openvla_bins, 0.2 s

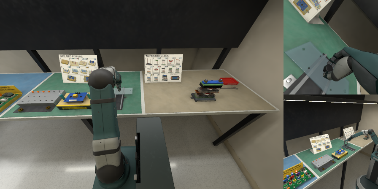R -226 -56 940, 0 73 68, -13 -68 72, 24, tips 15 26 125, 22 66 126, 4 65 126. Base. Head -92 43. Camera 648, 0 -73 -68

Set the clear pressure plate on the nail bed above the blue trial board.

128 128 128 128 128 128 24 129 133 127 127 122 127 128 129 127 128 128 128 128 128
